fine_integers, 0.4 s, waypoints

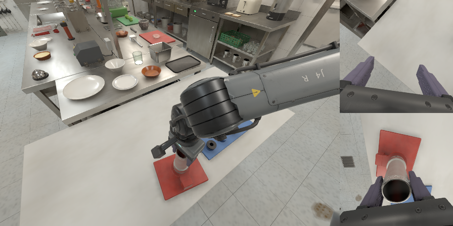R 370 -149 189, 0 0 -100, 95 31 0, 54. L 487 413 318, 44 -32 -84, -77 -62 -16, 94. Base. Camera 230 -33 616, 59 -28 -76, -43 -91 0
37023,-14852,18860,18416,25447,-40,5404,48721,41310,31792,26117,-13254,8534,9400,0,0,0

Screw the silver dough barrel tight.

37049,-14865,18878,19075,24958,-34,3751,48723,41311,31794,26118,-13254,8533,9400,-3,1,0
